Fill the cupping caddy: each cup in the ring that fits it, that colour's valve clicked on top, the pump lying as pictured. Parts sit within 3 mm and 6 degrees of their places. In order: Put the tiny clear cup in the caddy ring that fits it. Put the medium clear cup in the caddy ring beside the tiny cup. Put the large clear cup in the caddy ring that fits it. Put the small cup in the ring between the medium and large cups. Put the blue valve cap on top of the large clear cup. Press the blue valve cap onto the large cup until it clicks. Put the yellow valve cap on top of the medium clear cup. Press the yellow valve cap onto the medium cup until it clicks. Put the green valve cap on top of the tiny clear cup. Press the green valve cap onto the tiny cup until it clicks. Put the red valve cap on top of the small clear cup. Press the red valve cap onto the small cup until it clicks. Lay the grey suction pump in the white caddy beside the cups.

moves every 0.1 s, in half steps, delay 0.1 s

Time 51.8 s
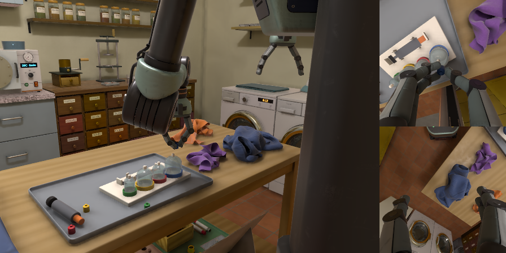C516 R582526521500600500400500507126t500425646i512574647m488574647e599486445 L490580473501600500596499529006t500511645i512488646m488489646e481533394

L501510499
hold
L501500499
hold
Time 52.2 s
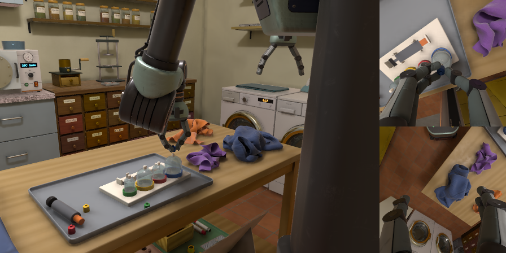C516 R582526521500600500400500507126t500425646i512574647m488574647e599486445 L490583473501600500596500529006t500511645i512488646m488489646e481533394

hold
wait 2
L503498497
L503502497
L503506497
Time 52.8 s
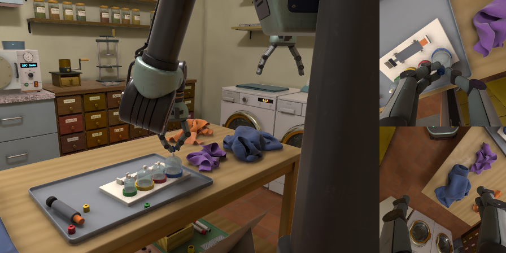C516 R582526521500600500400500507126t500425646i512574647m488574647e599486445 L490583473500600500596500529006t500511645i512488646m488489646e482533394

L501510499
L501510499
L501508499
L503506497
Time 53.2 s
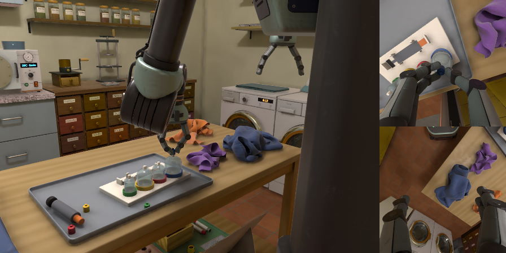C516 R582526521500600500400500507126t500425646i512574647m488574647e599486445 L490585473501600500596499529006t500511645i512488646m488489646e482533394

L503508497
L501506499
hold
hold
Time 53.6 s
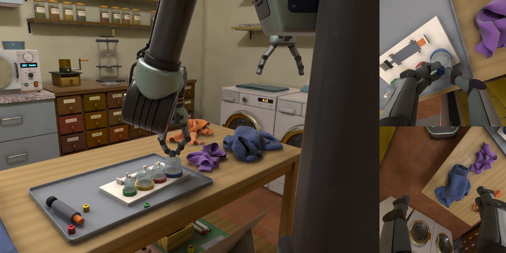C516 R582526521500600500400500507126t500425646i512574647m488574647e599486445 L490587473501600500596499529005t500511645i512489646m488489646e483534394

L501498499t500495499i500504499m500504499
Lt500499500i500501500m500501500
L501496499t500501500i500499500m500499500
Lt500502500i500498500m500498500
Lt500503500i500497500m500496500
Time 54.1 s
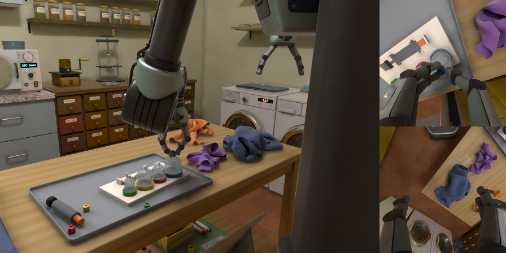C516 R582526521500600500400500507126t500425646i512574647m488574647e599486445 L490587473500600500596500529008t500513645i512487647m488488646e483534394

Lt500505500i500495500m500495500
L501490499t500513500i500487500m500486500
L503482497t500521500i500480500m500480500
L514474496t500518500i500482500m500482500
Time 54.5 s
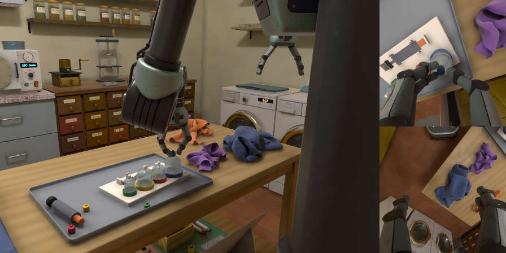C516 R582526521500600500400500507126t500425646i512574647m488574647e599486445 L490586473501600500596500529019t500518645i512482647m488482646e483534394

L527472494t500512500
L539478495
L545488495500500503500
L531494496
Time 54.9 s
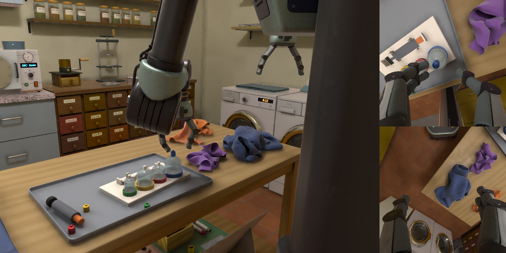C516 R582526521500600500400500507126t500425646i512574647m488574647e599486445 L495581473500600500596500529055t500536645i512465647m488465646e489535394

hold
L501498499
hold
L501500499
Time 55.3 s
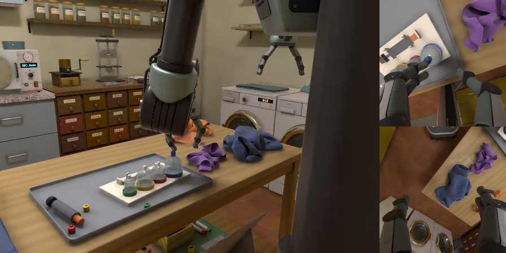C516 R582526521500600500400500507126t500425646i512574647m488574647e599486445 L498581473499600500596501529055t500537645i512464647m488464646e491535394

L506500497
L508504497
L508512494
L504520493
